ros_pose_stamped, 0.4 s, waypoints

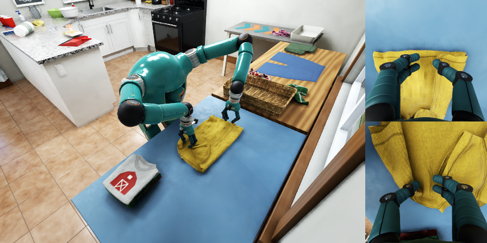R 368 -140 811, 4 0 -100, 100 0 4, 25, tips 0 -21 145, 12 21 147, -12 21 146. L 445 174 821, -3 0 -100, 100 0 -3, 25, tips 0 22 146, 12 -21 147, -12 -20 146. Base. Camera 822 -640 1574, -52 54 -66, 73 68 -3
right_pose: {position: {x: 0.3683, y: -0.1403, z: 0.8113}, orientation: {x: 0.706, y: 0.708, z: 0.014, w: 0.014}}
right_gripper: {position: 0.0252}
right_thumb: {thumb_x: 0.0000, thumb_y: -0.0215, thumb_z: 0.1454}
right_index: {index_x: 0.0115, index_y: 0.0210, index_z: 0.1465}
right_middle: {middle_x: -0.0115, middle_y: 0.0207, middle_z: 0.1464}
left_pose: {position: {x: 0.4447, y: 0.1744, z: 0.8214}, orientation: {x: -0.708, y: -0.706, z: 0.008, w: 0.010}}
left_gripper: {position: 0.0254}
left_thumb: {thumb_x: 0.0000, thumb_y: 0.0219, thumb_z: 0.1457}
left_index: {index_x: 0.0115, index_y: -0.0207, index_z: 0.1466}
left_middle: {middle_x: -0.0115, middle_y: -0.0204, middle_z: 0.1465}
base: {forward: 0.0000, left: 0.0000, turn_left: 0.000}

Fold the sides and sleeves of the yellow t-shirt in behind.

right_pose: {position: {x: 0.3693, y: -0.1399, z: 0.8422}, orientation: {x: 0.706, y: 0.708, z: 0.012, w: 0.013}}
right_gripper: {position: 0.0250}
right_thumb: {thumb_x: 0.0000, thumb_y: -0.0220, thumb_z: 0.1453}
right_index: {index_x: 0.0115, index_y: 0.0207, index_z: 0.1464}
left_pose: {position: {x: 0.4528, y: 0.1748, z: 0.8510}, orientation: {x: -0.708, y: -0.706, z: 0.008, w: 0.010}}
left_thumb: {thumb_x: 0.0000, thumb_y: 0.0219, thumb_z: 0.1458}
left_index: {index_x: 0.0115, index_y: -0.0203, index_z: 0.1465}
left_middle: {middle_x: -0.0115, middle_y: -0.0207, middle_z: 0.1470}
